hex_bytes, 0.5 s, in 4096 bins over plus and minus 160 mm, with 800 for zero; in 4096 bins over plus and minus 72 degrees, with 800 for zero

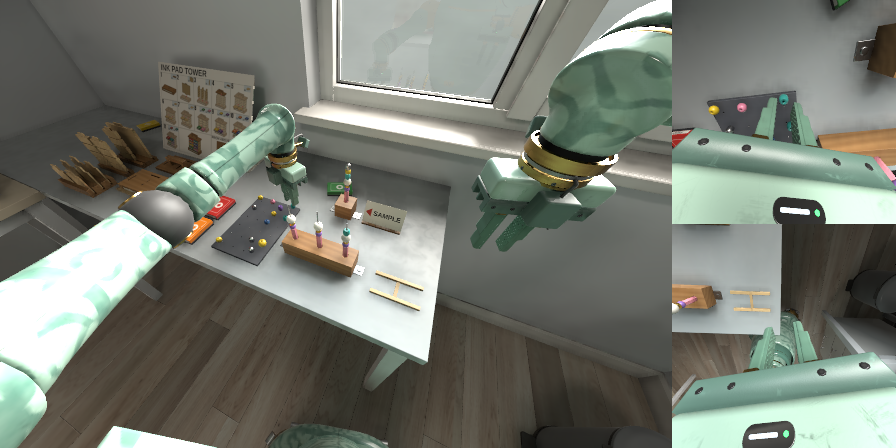R 230 262 203, -1 100 0, 99 1 -14, 26. L -128 427 482, 0 100 0, 73 0 -68, 21. Base. Camera 474, 0 74 67, 100 0 0

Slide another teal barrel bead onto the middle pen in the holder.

800800800800800800C248047FF825800800800CF3800800800
